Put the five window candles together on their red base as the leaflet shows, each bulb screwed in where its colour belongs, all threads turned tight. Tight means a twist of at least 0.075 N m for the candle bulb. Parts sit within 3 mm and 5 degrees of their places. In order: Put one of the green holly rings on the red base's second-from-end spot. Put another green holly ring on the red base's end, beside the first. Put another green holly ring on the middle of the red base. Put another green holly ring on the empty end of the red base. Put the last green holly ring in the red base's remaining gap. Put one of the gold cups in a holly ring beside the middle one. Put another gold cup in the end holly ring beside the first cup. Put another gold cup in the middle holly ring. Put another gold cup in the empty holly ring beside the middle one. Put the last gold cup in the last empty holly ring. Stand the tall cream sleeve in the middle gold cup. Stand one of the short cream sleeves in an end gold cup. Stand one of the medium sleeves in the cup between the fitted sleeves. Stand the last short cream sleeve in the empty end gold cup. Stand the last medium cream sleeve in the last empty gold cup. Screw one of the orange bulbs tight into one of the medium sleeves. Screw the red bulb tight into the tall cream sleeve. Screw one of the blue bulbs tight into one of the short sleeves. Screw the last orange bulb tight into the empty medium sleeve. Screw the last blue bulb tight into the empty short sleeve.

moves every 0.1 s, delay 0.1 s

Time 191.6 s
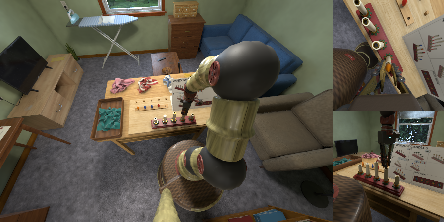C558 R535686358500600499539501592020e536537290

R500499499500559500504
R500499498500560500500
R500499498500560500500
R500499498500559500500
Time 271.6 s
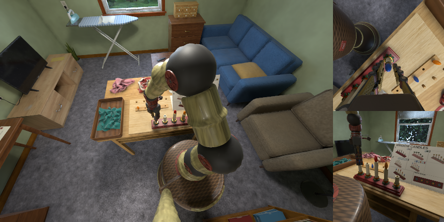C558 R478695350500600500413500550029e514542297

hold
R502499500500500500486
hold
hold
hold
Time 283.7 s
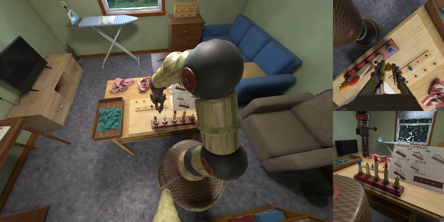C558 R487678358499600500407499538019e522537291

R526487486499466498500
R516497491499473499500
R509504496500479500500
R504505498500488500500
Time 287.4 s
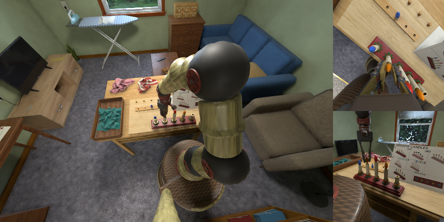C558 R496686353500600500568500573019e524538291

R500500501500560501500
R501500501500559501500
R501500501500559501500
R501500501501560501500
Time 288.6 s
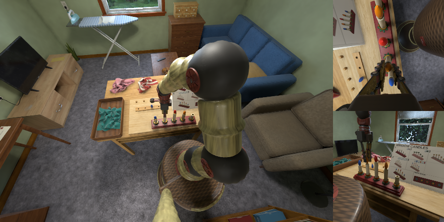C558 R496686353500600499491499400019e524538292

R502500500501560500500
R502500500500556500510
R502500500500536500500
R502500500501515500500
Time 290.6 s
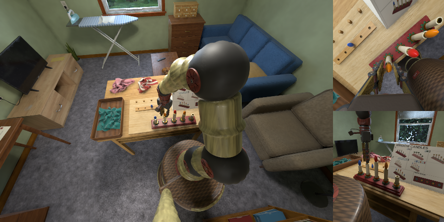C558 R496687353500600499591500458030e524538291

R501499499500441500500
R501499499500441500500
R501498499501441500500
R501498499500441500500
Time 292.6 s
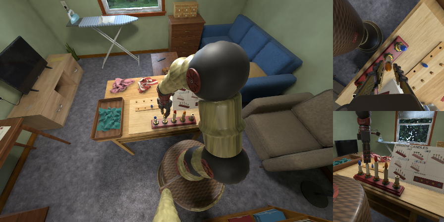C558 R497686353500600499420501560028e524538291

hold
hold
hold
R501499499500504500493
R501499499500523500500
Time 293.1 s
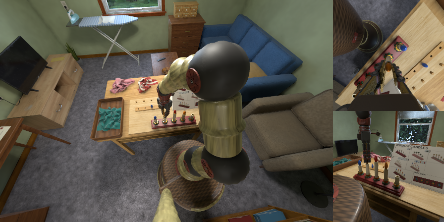C558 R497686353500600499420501560020e524538291

R501499499500544500500
R501499499500557500500
R500499500500559500500
R500499500500559501500
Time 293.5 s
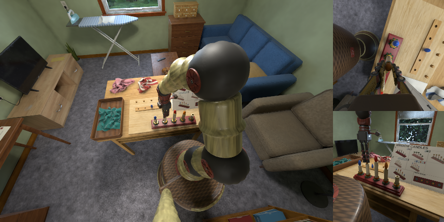C558 R497686353500600499460501592020e524538291

R500499500500559501500
R500499500500560500500
R500499500500560500500
R500499500500559500500
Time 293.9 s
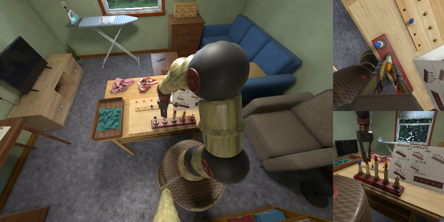C558 R496687353500600499541501591020e524538291

R500499501500559501500
R500499501500559501500
R500499501501560500500
R500499501501560500500
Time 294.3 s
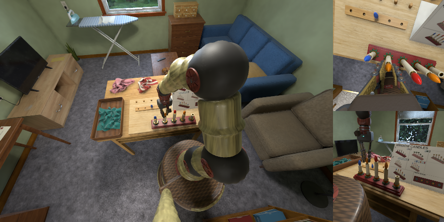C558 R496687353500600499595500531020e524538291

R501499501501559500500
R501499501500559501500
R501499501500559501500
R501499501501560500500
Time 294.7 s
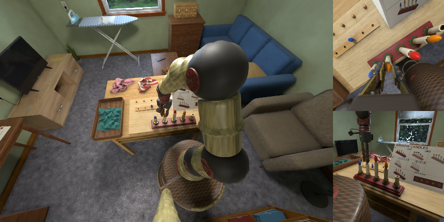C558 R496687353500600499587499451020e524538292

R501499501501560500500
R502499501501559500500
R502499501500559500500
R502499501500559500500
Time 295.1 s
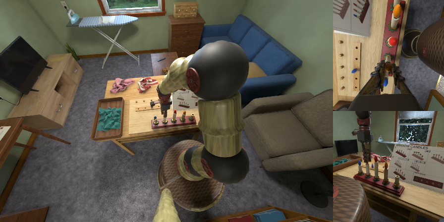C558 R496687353500600499522499402020e524538291

R502499500500559500500
R502499500501559500500
R502499500500556500500
R502499500500537500500
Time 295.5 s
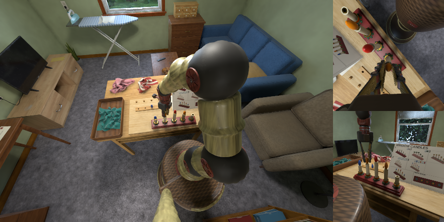C558 R496687353500600499443499418020e525538291

hold
hold
hold
R502499500500500500510
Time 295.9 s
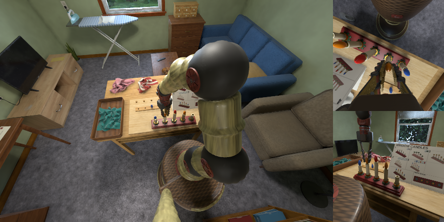C558 R497687353500600499419499441020e525538291

R502499500500500500509
hold
hold
hold
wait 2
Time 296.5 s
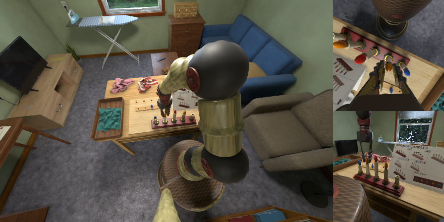C558 R497687353500600499419499441028e524538291

hold
R501499499500487500500
R501499499500465500500
R501498499500448500500
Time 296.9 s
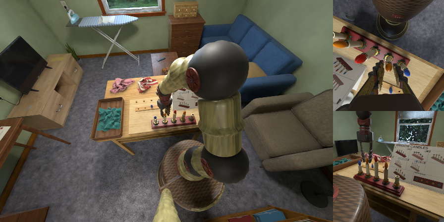C558 R497687353500600499423499437029e524538291

R501498500500442500500
R501498500500441500500
R501499499500441501500
R501499499500441501500
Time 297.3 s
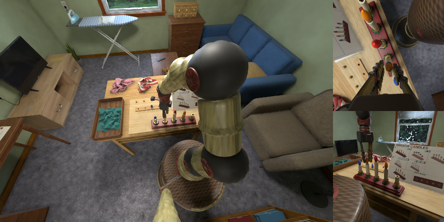C558 R497687353500600499488499401029e524538291

R501498499500441500500
R501498500501440500500
R501498500500440500500
R502499499500441500500
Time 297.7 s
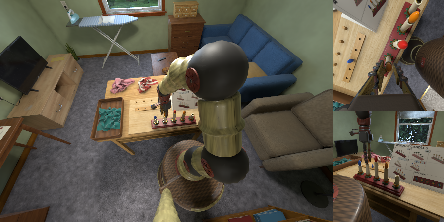C558 R496687353500600499566499425029e524538291

R501499500500441500500
R501499499500441501500
R501498499500441500500
R502498499500441500500
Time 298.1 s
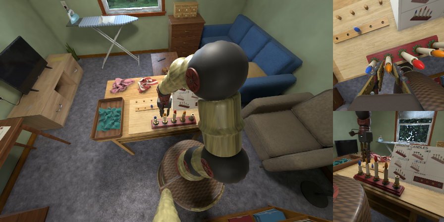C558 R496687353500600499600500498029e524538291

R501498500500440500500
R501499500500440500500
R501499500500441500500
R501499499500441500500
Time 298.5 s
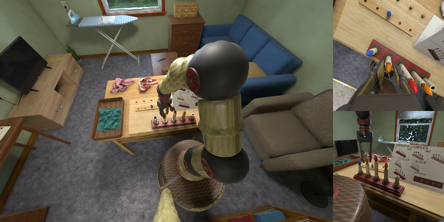C558 R496687353500600499568500573029e524538291

R501498499500441501500
R501498499500441501500
R501498500501441500500
R501499500501453500500
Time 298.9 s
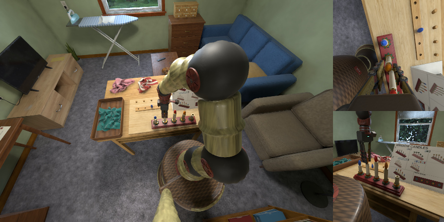C558 R496687353500600499492501600029e524538291

R501499499500475500500
hold
hold
R501498500500500500485
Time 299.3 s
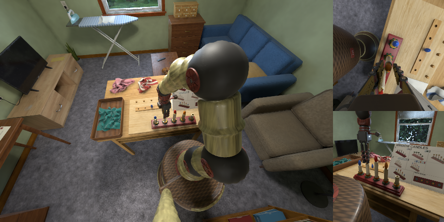C558 R496687353500600499451501587029e524538291

hold
hold
hold
hold
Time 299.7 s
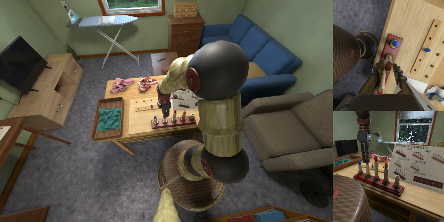C558 R496687353500600499451501587024e524538291

hold
R501499500
hold
R501499500501513500493
R501499500500535500504
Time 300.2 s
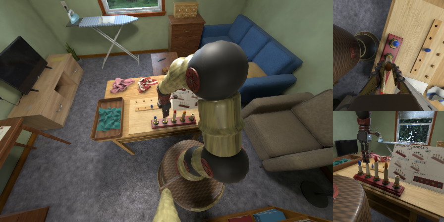C558 R496687353500600499451501587020e524538291

R501499500500552500500
R501499500500559501500
R501499500501559500500
R501499500500559500500
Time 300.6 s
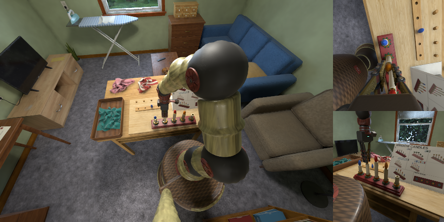C558 R496687353500600499511501599020e524538291

R501499500500559500500
R501499500500560501500
R501499500500560500500
R501499500500559500500
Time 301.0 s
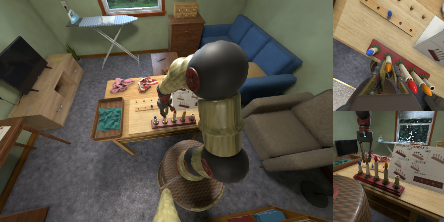C558 R496687353500600499581500559020e524538292

R501500500500559500500
R501500500501559500500
R501500500501560500500
R501500500500559500500
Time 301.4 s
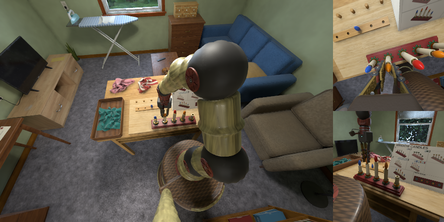C558 R496687353500600499598500480020e524538292

R501500500500559500500
R501500500500559500500
R501500500501560500500
R501500500500560500500
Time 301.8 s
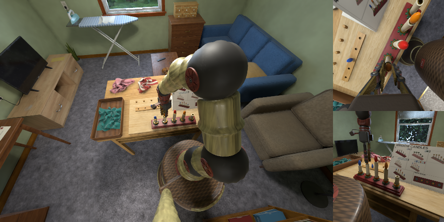C558 R496687353500600499551499414020e524538292

R501500500500559500500
R501500500500559500500
R501500500501559500500
R501500500500559500500
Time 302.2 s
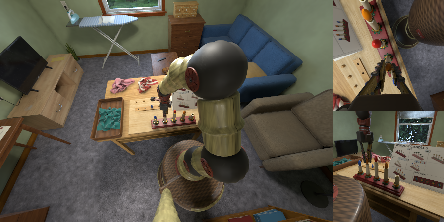C558 R496687353500600499470499405020e524538292

R501500500500547500510
R501500500500525500500
hold
hold
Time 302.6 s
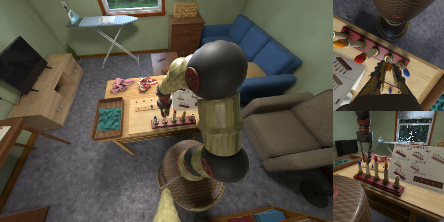C558 R496687353500600499420500440020e524538292

hold
hold
R502498499500488500500
R501499500500466500500
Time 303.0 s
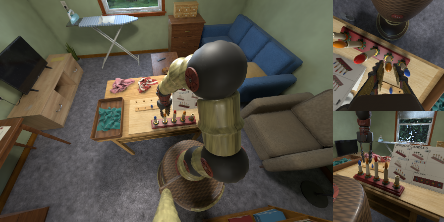C558 R496688353500600499419500441030e524538292

R501499500500448501500
R501499499500441501500
R502498499501441500500
R501498499501441500500
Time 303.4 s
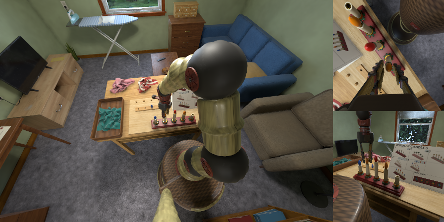C558 R496688353500600499468499405030e524538292

R501498499500441500500
R501499500500441500500
R501499500500440500500
R501498499500440500500
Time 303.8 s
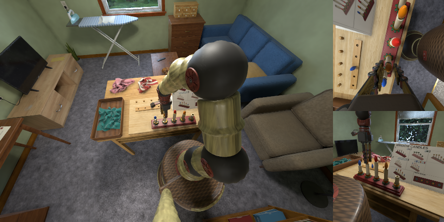C558 R496688353500600500549500413030e524538292

R501498499500441500500
R502498499500441500500
R502499500500441500500
R501499500500441500500
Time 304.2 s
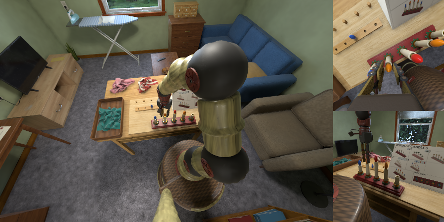C558 R496687353500600500597500478030e524538291

R501499500500441500500
R501498499500441500500
R501498499500440500500
R501498499500440500500
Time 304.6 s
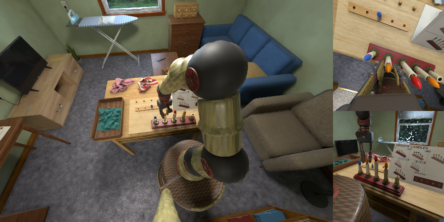C558 R497687353500600499582500557030e524538291

R501499500500441500500
R501499500500441500500
R501499500500441501500
R501498499500441501500
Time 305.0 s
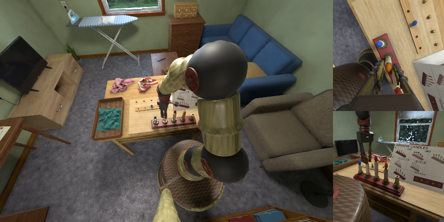C558 R496687353500600499513501599030e524538292

R501498499501441500500
R501498499501440500500
R501499499500453500500
R501499500500476500500
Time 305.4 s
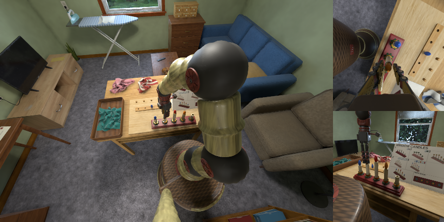C558 R496687353500600500435500576030e524538291

R501499500500493500500
hold
R502498499500500500485
hold
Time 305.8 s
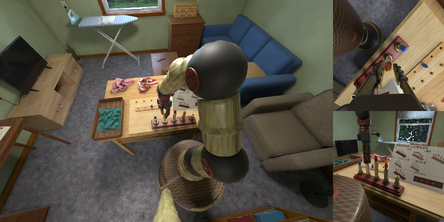C558 R496687353500600499420501560030e524538292

hold
hold
hold
hold
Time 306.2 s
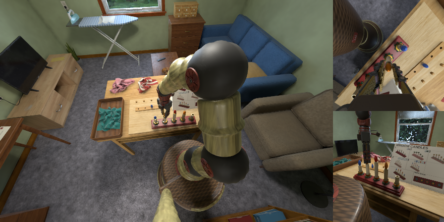C558 R497687353500600499420501560021e524538291

hold
R501499500500500501492
hold
hold
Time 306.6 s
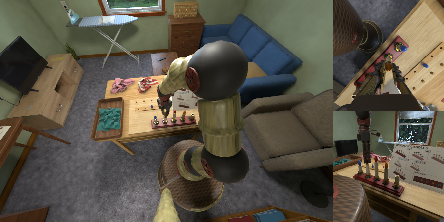C558 R497687353500600499420501560020e524538292

R501499499500523500500
R501499499500547500504
R501499499500559500500
R501499500500559500500
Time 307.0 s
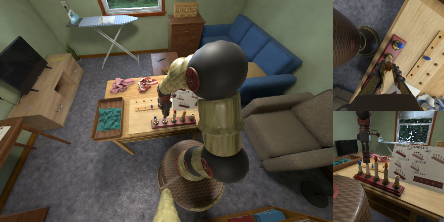C558 R497687353500600499442501581020e524538292

R500499500500559500500
R500499500500559500500
R500499500500559500500
R500499500500560500500
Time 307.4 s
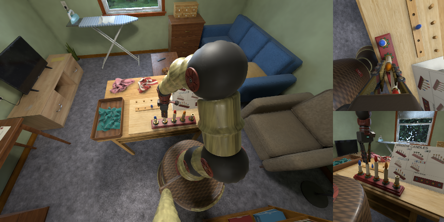C558 R496687353500600499521501598020e524538292

R500499500500560500500
R500499500500559500500
R501499500500559501500
R501499501501559501500
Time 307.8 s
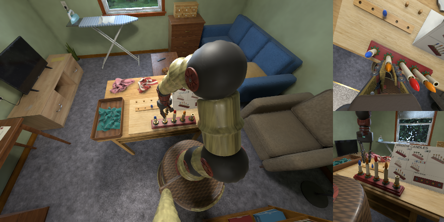C558 R496687353501600499587500550020e524538292

R501499501501560500500
R501499501500559500500
R501499501500559500500
R501499501500559500500
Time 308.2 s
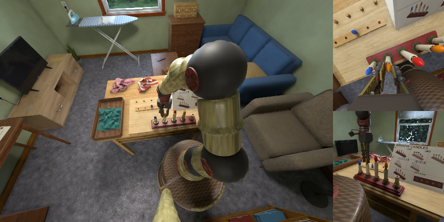C558 R497688353500600499595499470020e524538292

R501499500501560500500
R501499500501560500500
R501499500501560500500
R501499500500560501500
